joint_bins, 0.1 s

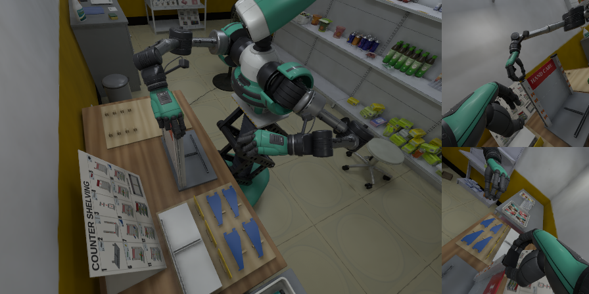R joints 107 -2 -81 57 118 -70 -34, 482 198 1105, -5 6 -100, -7 100 6, 34, tips 16 22 124, 24 71 125, 6 71 125, -10 43 56, -22 42 51. L joints 123 138 -94 135 131 -61 -35, 305 351 1097, 35 -40 -85, -75 43 -51, 24, tips 15 -27 124, 24 -66 126, 6 -66 125, -10 -40 66, -22 -39 60. Torso joints 248. Base. Camera 602 677 1582, -35 -56 -75, -89 44 9

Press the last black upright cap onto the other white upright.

128 128 128 128 128 128 128 51 128 128 128 128 128 128 128 128 128 128 128 128 128 128 128 128 128 128 128 128 128 128 63 128 128 128 128 128 128 128 128 128 128 128 128 128 128 128 128 128 128 128
